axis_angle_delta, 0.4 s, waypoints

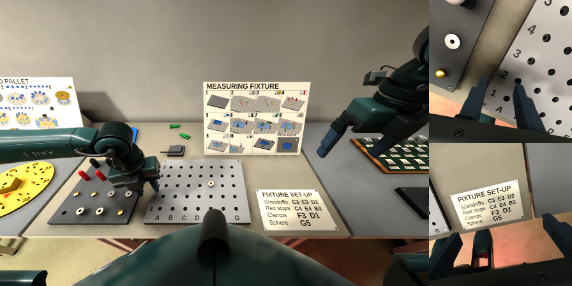R 332 -306 242, 0 0 -100, 0 -100 0, 110. L 329 204 72, 0 -1 -100, 26 -97 1, 36. Base. Head 0 44. Camera 112 0 481, 72 0 -69, 0 -100 0

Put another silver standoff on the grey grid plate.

right position: 0.0 0.0 0.0; rotation: -0.95 -0.31 -0.01 0.1
left position: -3.6 16.4 -0.5
